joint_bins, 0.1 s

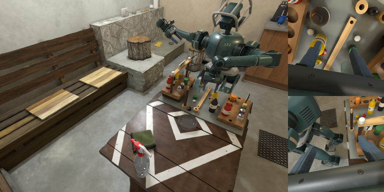R joints 131 76 -105 101 -20 96 -66, 325 -257 340, -25 79 -57, 95 30 0, 92. L joints 111 33 -107 85 -72 86 -108, 517 169 151, 0 0 -100, 40 -92 0, 62. Torso joints 241. Base. Camera 1406 485 784, -52 -58 -63, -73 68 -3

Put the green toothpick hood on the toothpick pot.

128 128 128 128 128 128 128 214 122 120 128 129 124 123 128 144 128 128 128 128
